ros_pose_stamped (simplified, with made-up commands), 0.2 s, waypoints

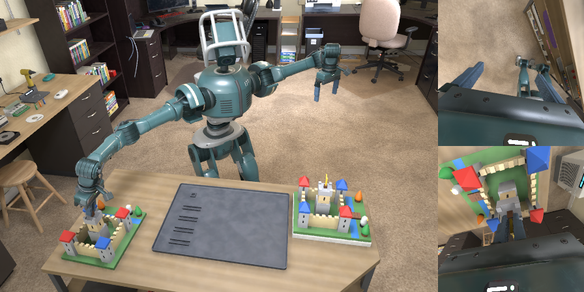R 289 -769 174, -19 -18 -97, 67 -74 1, 11. L 358 343 315, 0 0 -100, 0 -100 0, 110. Base. Camera 1262 -794 1006, -71 42 -57, 54 84 -5
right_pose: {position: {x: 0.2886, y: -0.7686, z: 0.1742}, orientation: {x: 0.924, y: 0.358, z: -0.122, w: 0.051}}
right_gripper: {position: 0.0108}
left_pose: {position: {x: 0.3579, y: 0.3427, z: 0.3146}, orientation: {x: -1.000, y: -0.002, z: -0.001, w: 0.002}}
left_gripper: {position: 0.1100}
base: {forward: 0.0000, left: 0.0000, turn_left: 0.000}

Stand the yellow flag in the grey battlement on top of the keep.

right_pose: {position: {x: 0.2889, y: -0.7683, z: 0.1707}, orientation: {x: 0.924, y: 0.358, z: -0.124, w: 0.048}}
right_gripper: {position: 0.0005}
left_pose: {position: {x: 0.3580, y: 0.3417, z: 0.3152}, orientation: {x: -1.000, y: -0.002, z: -0.001, w: 0.002}}
base: {forward: -0.0002, left: 0.0002, turn_left: 0.000}
